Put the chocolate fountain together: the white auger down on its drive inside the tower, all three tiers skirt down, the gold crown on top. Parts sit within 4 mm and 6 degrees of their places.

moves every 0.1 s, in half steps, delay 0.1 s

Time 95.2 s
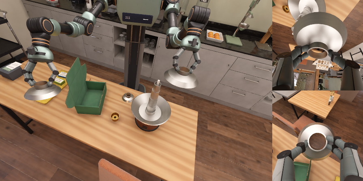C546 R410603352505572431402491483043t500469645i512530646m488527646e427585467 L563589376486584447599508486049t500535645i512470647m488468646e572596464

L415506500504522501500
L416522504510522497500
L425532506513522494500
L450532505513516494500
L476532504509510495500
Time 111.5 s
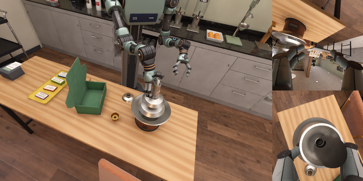C546 R540637376529590468436494424042t500469645i512530646m488527646e493607466 L600645439492557418599513500070t500544645i512457647m488457647e582637559

hold
Rt500513497i500489497m500490498
Rt500499500i500499500m500499500
Rt500498500i500501500m500502500
Rt500497500i500503500m500503500
Rt500497500i500504500m500504500
Rt500496500i500505500m500507500
Ri500503500
hold
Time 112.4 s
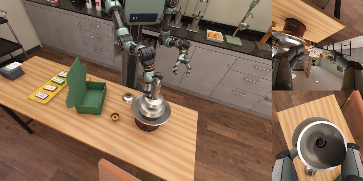C546 R540637376529590468436494424053t500464645i512535646m488533646e493607466 L600645439492557418599513500070t500544645i512457647m488457647e582637559

hold
hold
R492488510497500497500t500495500i500505500m500505500
R478472525489500490500
R468464535484500488500t500496500
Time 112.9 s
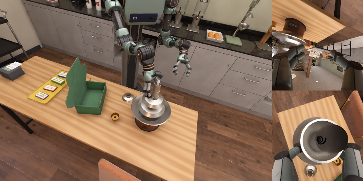C546 R538634378532588465436493424062t500459645i512539646m488539646e492611469 L600645439492557419599513500070t500544645i512457647m488457647e582637559

R468466535486500487500
R470480535489500489500
R469500537489500490500
R461522550486502487500
R451538565483504484500
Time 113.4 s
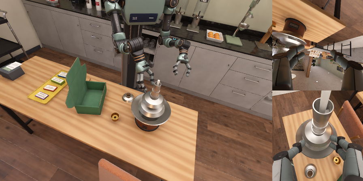C546 R529632389541578454434491425065t500458645i512540646m488540646e483624482 L600645439492557419599513500070t500544645i512457647m488457647e582637559

R446550577481506482500
R448558576481508482500
R453568571489510490500
R458578561500512500500
R465582555511512510500
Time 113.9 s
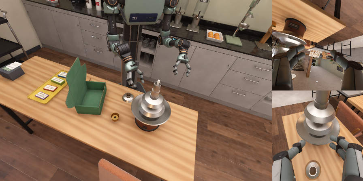C546 R516649408544568441427489433065t500458645i512540646m488540646e466636513 L600645439492557418599513500070t500544645i512457647m488457647e582637559

R465580555518508514500
R462580558523506517500
R458578559526506518500
R460574558523506517500
R461570556523504515500
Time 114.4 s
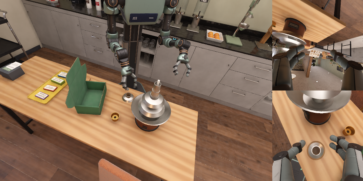C546 R505671423529584454424492436065t500458645i512540646m488540646e463637524 L600645439492557418599513500070t500544645i512457647m488457647e582637559

R469560546520502511500
R479546530515500509500
R488528516508500508500
R495510505
hold
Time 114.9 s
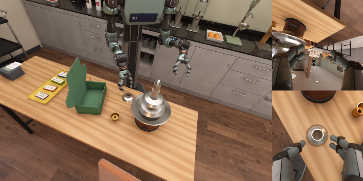C546 R500682431522591464424493435065t500458645i512540646m488540646e462637527 L600645439492557419599513500070t500544645i512457647m488457647e582637559

hold
hold
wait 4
R507516494501500498500t500505500i500495500m500495500
R511534487
R510540485t500505500
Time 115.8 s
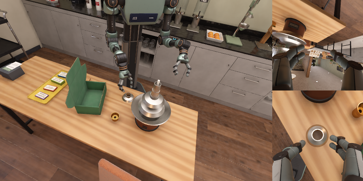C546 R501685430523591465424494435062t500460645i512539646m488539646e463637525 L600645439492557418599513500070t500544645i512457647m488457647e582637559

R510538485m500498500
R509536487500502500500t500508499i500494500m500494500
R506528490t500503500i500498500m500498500
R503516495t500507499i500494500m500494500
Rt500497500i500501500m500501500
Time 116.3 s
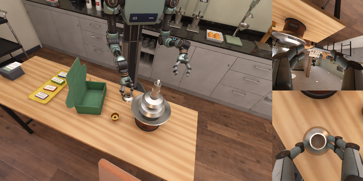C546 R504695426523591465423494436049t500467645i512533646m488533646e465637522 L600645439492557418599513500070t500544645i512457647m488457647e582637559

hold
Rt500503500i500496500m500496500
Rt500504500
hold
Rt500504500i500495500m500495500
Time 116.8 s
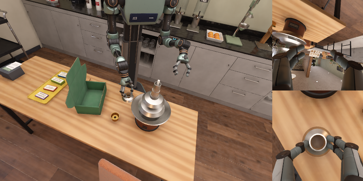C546 R504695426523591465423494436043t500469645i512530646m488529646e465637522 L600645439492557418599513500070t500544645i512457647m488457647e582637559

Rt500504500i500501500m500495500
Rt500499500i500501500m500499500
Rt500508498i500493498m500494498
Rt500518494i500485496m500486496
R501494502t500526491i500479494m500480494
R501472502i500481495
R500448500t500525491i500480495m500481494
R498440501
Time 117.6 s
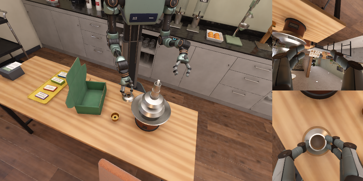C546 R504691426523591465423494436037t500472645i512527646m488526646e465637522 L600645439492557418599513500070t500544645i512457647m488457647e582637559

R499448502
R499468502i500480494
hold
hold
hold
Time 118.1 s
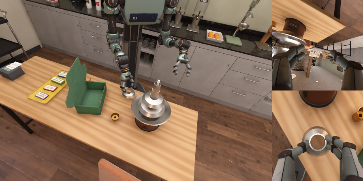C546 R504682426523591465423494436037t500472645i512527646m488526646e465637522 L600645439492557418599513500070t500544645i512457647m488457647e582637559

R505466495498498499500
R511434487493498496500
R515410477490500494500
R515400471490500492500
R514394465488500493500
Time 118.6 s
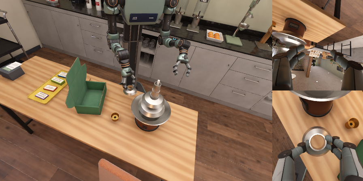C546 R507665421527587459424493436037t500472645i512527646m488526646e467637517 L600645439492557418599513500070t500544645i512457647m488457647e582637559

R511396462488500493500
R508396461487500491500
R507396463488502493500
R507398463490502492500
R508398461490502492500
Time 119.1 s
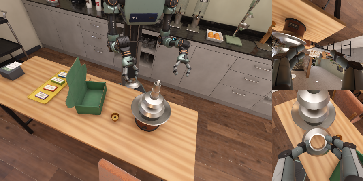C546 R509637410532580449422491437037t500472645i512527646m488526646e469634502 L600645439492557418599513500070t500544645i512457647m488457647e582637559

R510396458490502494500
R511400458493502496500
R515398455493502496500
R517402456493502496500
R523404453
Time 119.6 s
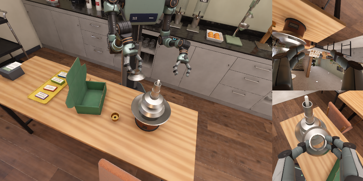C546 R513609397534575443421490440037t500472645i512527646m488526646e475625480 L600645439492557418599513500070t500544645i512457647m488457647e582637559

R530410451500502500500
R540422448503502503500
R549438450507502504500
R557462456512500507500
R560484461515498510500
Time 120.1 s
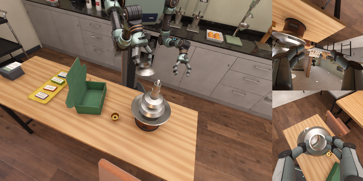C546 R524592383531579447420491440037t500472645i512527646m488526646e490605463 L600645439492557418599513500070t500544645i512457647m488457647e582637559

R566506468518496514500
R568524474523496515500
R557534481520496513500
R537534490515498510500
R516536498
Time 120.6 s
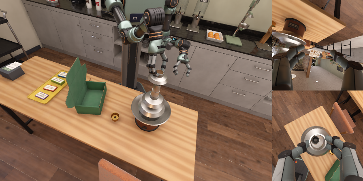C546 R540598376522591464424493436037t500472645i512527646m488526646e500589458 L600645439492557418599513500070t500544645i512457647m488457647e582637559

R502538501502500501500
R497538503
R497536503
R499522502
R499512502
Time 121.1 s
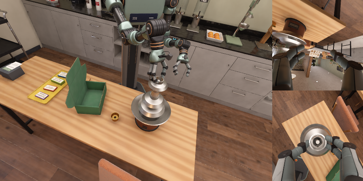C546 R541608376521591466424494436037t500472645i512527646m488526646e500593460 L600645439492557418599513500070t500544645i512457647m488457647e582637559

hold
R497500503
hold
hold
R499498502
hold
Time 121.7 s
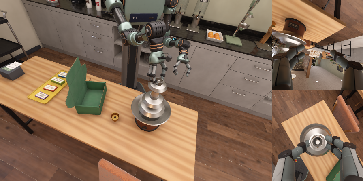C546 R540609376521591465424494436037t500472645i512527646m488526646e500594460 L600645439492557418599513500070t500544645i512457647m488457647e582637559

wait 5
R497506505
R495516505499498498500
R497526505
R497530503
R499532502
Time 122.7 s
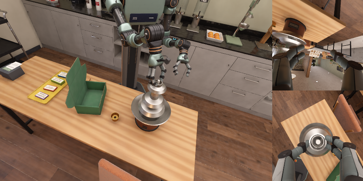C546 R540615376522591466424494435037t500472645i512527646m488526646e499597462 L600645439492557418599513500070t500544645i512457647m488457647e582637559

R499530502
R499526502
R499524502
R497512503
hold
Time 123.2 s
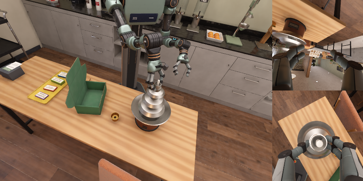C546 R540622376522591465424494435037t500472645i512527646m488526646e498600463 L600645439492557418599513500070t500544645i512457647m488457647e582637559

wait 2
Rt500513497i500489498m500490498
Rt500501500i500499500m500499500
Rt500498500i500501500m500502500
Rt500497500i500503500m500503500
Rt500497500i500504500m500503500
Rt500497500i500504500m500503500
Rm500504500
hold
Rt500499500m500503500
Rt500499500i500501500
R493488512495500497500t500491500i500508500m500509500
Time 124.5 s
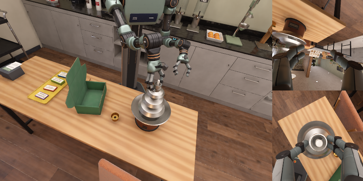C546 R540622376522591466424494435049t500467645i512533647m488532646e498600463 L600645439492557418599513500070t500544645i512457647m488457647e582637559

R481470530487500491500t500486500i500513500m500513500
R473464540485500490500m500512500
R473466540485500490500t500493500
R471484532487500491500
R462508529487498491500
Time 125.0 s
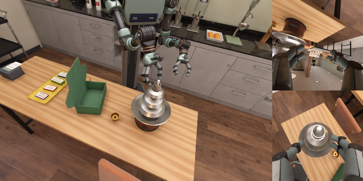C546 R535614384529584455423492436074t500454645i512545647m488545646e495612472 L600645439492557418599513500070t500544645i512457647m488457647e582637559

R446532529487500489500
R428552534484502488500
R420562536484506486500
R420570534484510486500
R425576528484514488500
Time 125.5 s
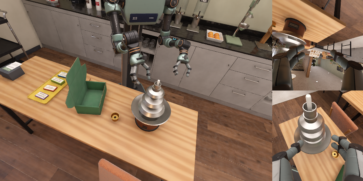C546 R518627392537573443421492439075t500453645i512545647m488546646e473630490 L600645439492557418599513500070t500544645i512457647m488457647e582637559

R430584523486520487500
R437586513489526489500
R443592503492530492500
R447596495494534493500
R454596490494536493500
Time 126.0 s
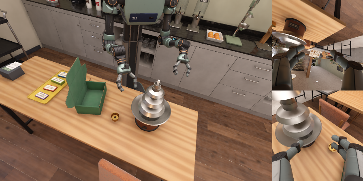C546 R500650395528563428409495460075t500453645i512545647m488546646e456636510 L600645439492557418599513500070t500544645i512457647m488457647e582637559

R457600487497536495500
R459600484499534496500
R458598482499532496500
R460594482499528498500
R467582484499522498500
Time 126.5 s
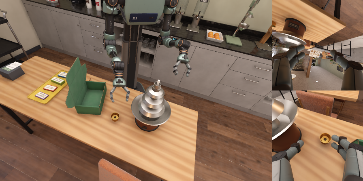C546 R488678390507561421401499490075t500453645i512545647m488546646e459636512 L600645439492557418599513500070t500544645i512457647m488457647e582637559

R476560486498514499500
R485534490498508499500
R493512496500504500500
hold
hold
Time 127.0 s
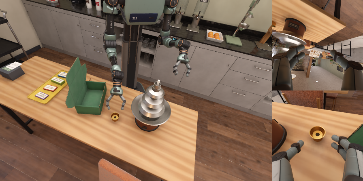C546 R483690387500560420400500499075t500453645i512545647m488546646e460636508 L600645439492557418599513500070t500544645i512457647m488457647e582637559

hold
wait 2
R502498499
hold
hold
R499498502
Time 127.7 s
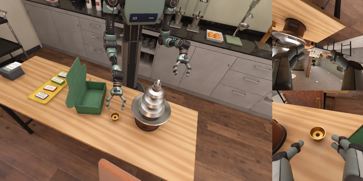C546 R483690387500560420400500499075t500453645i512545647m488546646e460636508 L600645439492557418599513500070t500544645i512457647m488457647e582637559

hold
R498504494t500506500i500495500m500495500
R500516477
R499524465m500495500
R498526463t500505500i500496500m500496500
R499526465t500501500i500499500m500499500
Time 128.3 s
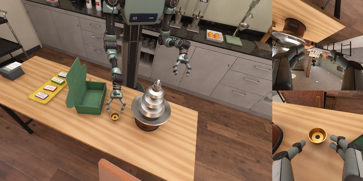C546 R483695380500560420400500499064t500459645i512541647m488541646e462634500 L600645439492557419599513500070t500544645i512457647m488457647e582637559

R501522471
R501514479
Rt500499500
hold
hold
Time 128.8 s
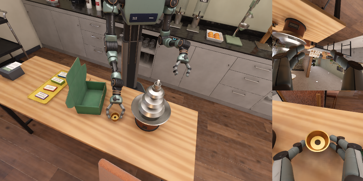C546 R483698375500560420400500499064t500459645i512540647m488540646e464632493 L600645439492557418599513500070t500544645i512457647m488457647e582637559

Rt500505500i500495500m500495500
hold
Ri500495500m500495500
Rt500505500i500495500m500495500
Rt500505500i500495500m500495500
Ri500495500m500495500
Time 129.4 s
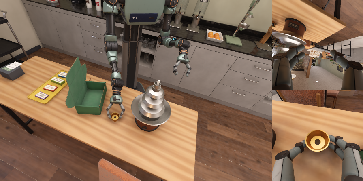C546 R483698375500560420400500499050t500466645i512534647m488534646e464632493 L600645439492557418599513500070t500544645i512457647m488457647e582637559

Rt500505500i500495500m500495500
Rt500500501i500499500m500495500
Rt500499500m500495500
Rm500495500
Rm500495500
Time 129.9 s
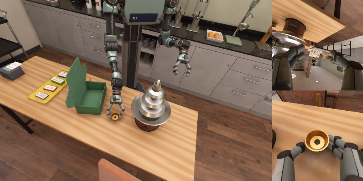C546 R483698375500560420400500499046t500466646i512532647m488527647e464632493 L600645439492557418599513500070t500544645i512457647m488457647e582637559

Rt500506499i500496499m500497499
Rt500517496i500488497m500491497
Rt500526492i500481495m500484495
R501484502t500527491i500480494m500481494
R500458500i500478494m500480494
R498442501
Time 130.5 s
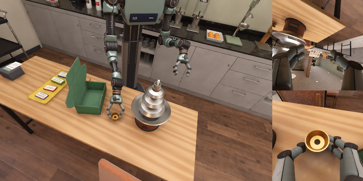C546 R483696375500560420400500499041t500471645i512531646m488526646e464632495 L600645439492557419599513500070t500544645i512457647m488457647e582637559

R499440502
R499458504
R501478502
hold
R500498500
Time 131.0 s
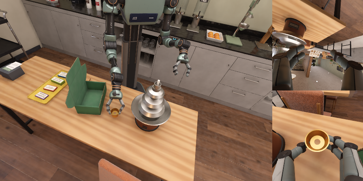C546 R483686376500560420400500499040t500471645i512530646m488526646e462633497 L600645439492557418599513500070t500544645i512457647m488457647e582637559

hold
R502482501499498498500
R507454502500494500500
R515428502500490500500
R528412503500484500500
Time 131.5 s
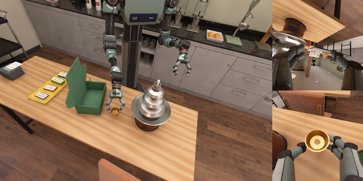C546 R484680375503561420400500496040t500471645i512530646m488526646e460633498 L600645439492557418599513500070t500544645i512457647m488457647e582637559

R540408502502478501500
R546404502502476501500
R548406502502476501500
R549406504502476501500
R549404504502476499500
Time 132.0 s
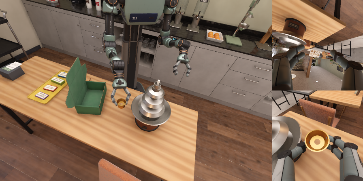C546 R496655376518562424403499476040t500471645i512530646m488526646e461632494 L600645439492557418599513500070t500544645i512457647m488457647e582637559

R544404503500478500500
R540406502501482502500
R540404502502482499500
R540402504502484499500
R538404504501486502500
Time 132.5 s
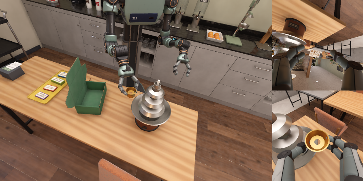C546 R508629376532563429409499459040t500471645i512530646m488526646e467627484 L600645439492557418599513500070t500544645i512457647m488457647e582637559

R542402503500486500500
R546404502500486500500
R550414501500486500500
R556428502500486500500
R561446502500486500500
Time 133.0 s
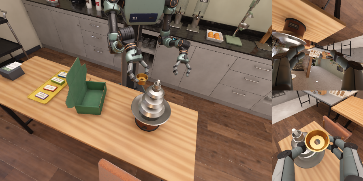C546 R521605376540563434415499447040t500471645i512530646m488526646e479618472 L600645439492557418599513500070t500544645i512457647m488457647e582637559

R563466502500486500500
R563486502500486500500
R556506502500488500500
R542516501498490501500
R521520501
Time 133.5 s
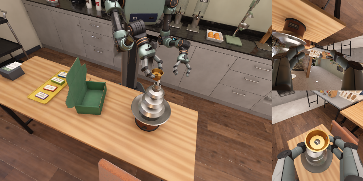C546 R538601376548564440422498437040t500471645i512530646m488526646e490613471 L600645439492557418599513500070t500544645i512457647m488457647e582637559

R505520503500498500500
R499518502
R499514502
R499510502
R499506502
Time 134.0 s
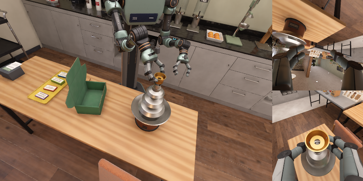C546 R540606376549564440424498436040t500471645i512530646m488526646e490615473 L600645439492557418599513500070t500544645i512457647m488457647e582637559

R499502502
R499500502
hold
hold
hold
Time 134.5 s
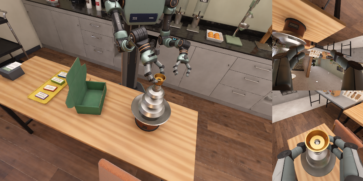C546 R540607376549564440424498436040t500471645i512530646m488526646e490615473 L600645439492557418599513500070t500544645i512457647m488457647e582637559

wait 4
R497504505
R497512505
R497520505
R497524503498500499500
R499522502
R499516502500500500500
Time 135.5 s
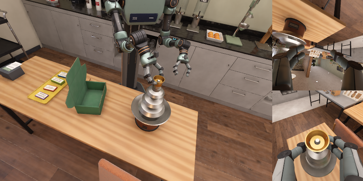C546 R539612376549563440424498436040t500471645i512530646m488526646e489618476 L600645439492557418599513500070t500544645i512457647m488457647e582637559

R499508502
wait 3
Rt500513497i500489498m500489497
Rt500501500i500499500m500499500
Rt500498500i500501500m500501500
Rt500498500i500503500m500503500
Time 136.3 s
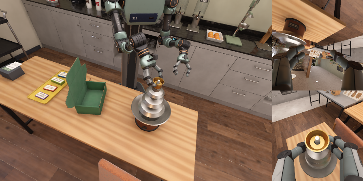C546 R539614376549563440424498436044t500468645i512532647m488527646e489618476 L600645439492557418599513500070t500544645i512457647m488457647e582637559

Rt500497500i500504500m500504500
Rt500493500i500508500m500511500
Rt500491500m500511500
Rt500494500i500504500
Rm500504500
hold
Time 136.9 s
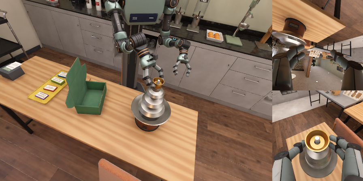C546 R539614376549563440424498436062t500460645i512539647m488539646e489618476 L600645439492557418599513500070t500544645i512457647m488457647e582637559

R490494511t500497500i500502500m500503500
R479484528
R468478542
R462474545
R462478545i500501500
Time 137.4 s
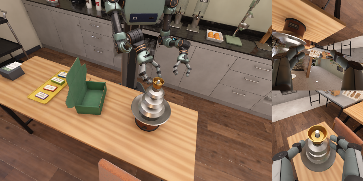C546 R533610384549563440423498436067t500457645i512541647m488541646e486621479 L600645439492557418599513500070t500544645i512457647m488457647e582637559

R463486547498500499500
R460492550495500497500
R453498558495500495500
R455502557495500495500
R463502549495500495500
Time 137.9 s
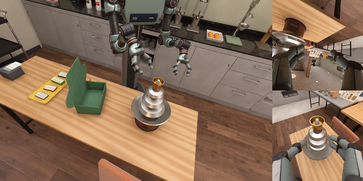C546 R522609398550559437423497436067t500457645i512541647m488541646e474629489 L600645439492557418599513500070t500544645i512457647m488457647e582637559

R479500530497500497500
R491500513499500498500
hold
hold
hold
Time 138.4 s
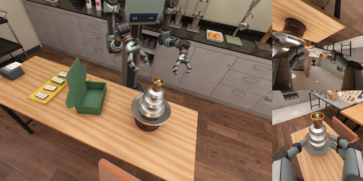C546 R520609402551557436423498436067t500457645i512541647m488541646e470631492 L600645439492557419599513500070t500544645i512457647m488457647e582637559

R499498502
hold
hold
hold
hold
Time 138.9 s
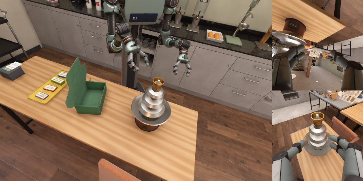C546 R520609402551557436423498436067t500457645i512541647m488541646e470631492 L600645439492557418599513500070t500544645i512457647m488457647e582637559

hold
hold
hold
hold
hold
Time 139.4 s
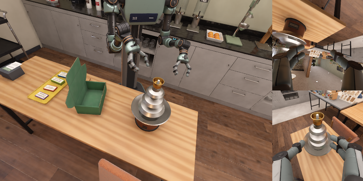C546 R520609402551557436423498436067t500457645i512541647m488541646e470631492 L600645439492557418599513500070t500544645i512457647m488457647e582637559

done
